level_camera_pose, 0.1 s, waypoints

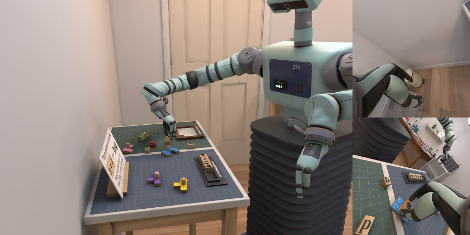R -43 426 1061, 0 100 0, 66 0 -75, 13, tips 13 22 105, 13 56 105, 5 38 53. L 289 375 565, 0 100 0, 59 0 81, 26, tips 12 -13 104, 12 -66 105, 5 -36 62. Base. Camera 497, -1 31 95, 100 4 0
R489607515500600500566500425013t500500500i500500500m500500500 L572594391500600500559500581026t500500500i500500500m500500500 B500500500

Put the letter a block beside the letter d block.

R504607493500600500593500464000t501515496i502487496 Lm500500499
